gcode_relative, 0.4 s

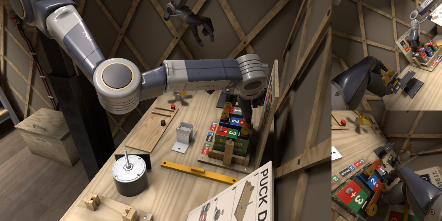R 590 -1 141, 25 5 -97, -17 99 1, 29, tips 15 25 124, 24 70 125, 6 69 125, -10 40 66, -22 40 59. L 364 346 260, 48 -21 -85, -78 35 -52, 31, tips 15 -15 125, 15 -78 125, 6 -43 74, -10 -41 66, -22 -39 59. Base. Camera 579 -625 574, -34 75 -57, 92 38 -5

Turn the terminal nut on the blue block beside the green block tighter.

T1 G91 G1 X-0.2 Y-0.8 Z-8.2 A-0.5 B-0.5 C0.0 S28.1
T1 M100 (thumb) -0.2 -5.5 0.6
T1 M100 (index) 0.0 0.8 1.0
T1 M100 (middle) 0.5 2.8 0.5
T2 G91 G1 X0.0 Y0.0 Z0.0 A0.0 B0.0 C0.0 S30.3
